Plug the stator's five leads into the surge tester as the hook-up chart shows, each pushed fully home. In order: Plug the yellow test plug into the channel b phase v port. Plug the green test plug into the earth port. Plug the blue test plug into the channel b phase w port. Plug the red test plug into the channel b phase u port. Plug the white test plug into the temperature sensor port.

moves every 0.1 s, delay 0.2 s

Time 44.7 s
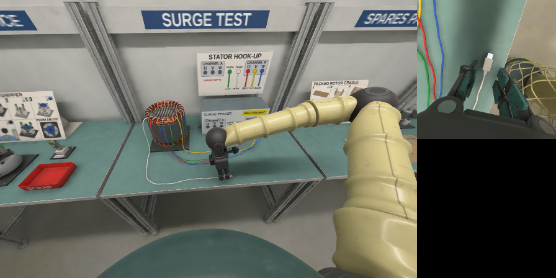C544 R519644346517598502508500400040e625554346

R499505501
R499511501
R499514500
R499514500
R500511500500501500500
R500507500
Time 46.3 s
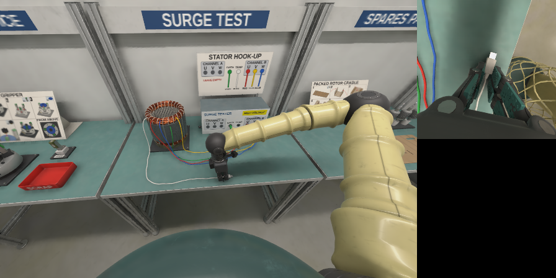C544 R519650347518598501507500400017e624557348

R511473519500482500500e516486487
R516474527500476500500e519490484
R519478534500473500500e522491482
R520483537500472500500e522493482
R520486538500473499500e518497485
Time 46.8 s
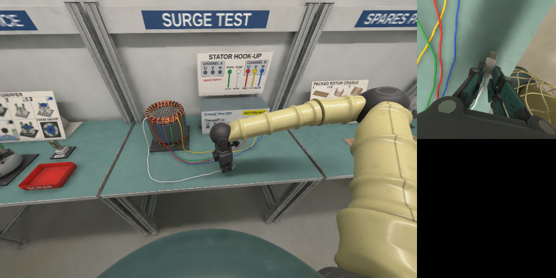C544 R523640355516599505532500405017e630552343

R520489538501473499500
R520492539501472500500
R520493540501472500500
R520494540501473499500
R519496540501473499500e511505491
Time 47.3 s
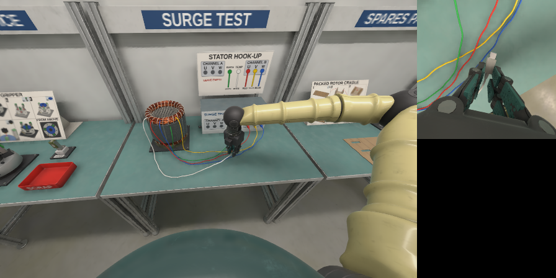C544 R534633375512599512575499434017e640550334

R518497541500472500500e511508492
R518499541500472500500
R517502542501472500500
R515505543501474500500
R514508543501483500500
